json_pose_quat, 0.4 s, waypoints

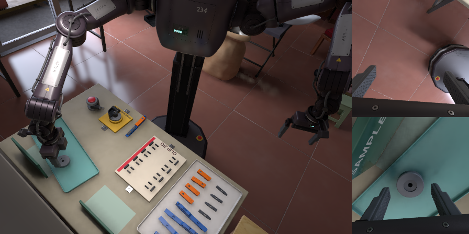R 602 -373 53, 0 0 -100, -96 -27 0, 67. L 345 503 201, 0 0 -100, 0 -100 0, 110. Base. Camera 973 91 908, -64 -7 -77, -23 97 10
{"right": {"position": [0.602, -0.373, 0.053], "rotation": [0.001, -0.795, 0.606, -0.002], "gripper": 0.067}, "left": {"position": [0.345, 0.503, 0.201], "rotation": [0.001, 1.000, 0.001, -0.001], "gripper": 0.110}, "base": [0.000, 0.000, 0.000]}

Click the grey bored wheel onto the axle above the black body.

{"right": {"position": [0.603, -0.371, 0.020]}, "left": {"rotation": [0.001, 1.000, 0.000, -0.001]}}
